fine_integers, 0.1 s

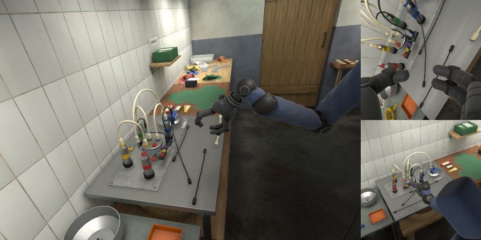R 704 -492 221, 57 -30 -76, -81 -6 -59, 44, tips 0 -34 159, 15 32 160, -15 33 160. Base. Camera 883 288 701, -8 -88 -47, -98 15 -12
70443,-49155,22111,-19060,19949,-9668,4434,0,-3424,15852,1517,3242,16048,-1517,3276,16029,0,0,0

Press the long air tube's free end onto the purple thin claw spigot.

73340,-45237,18661,-18895,20605,-7909,4463,0,-3444,15855,1517,3233,16036,-1517,3287,16020,-10,-3,0
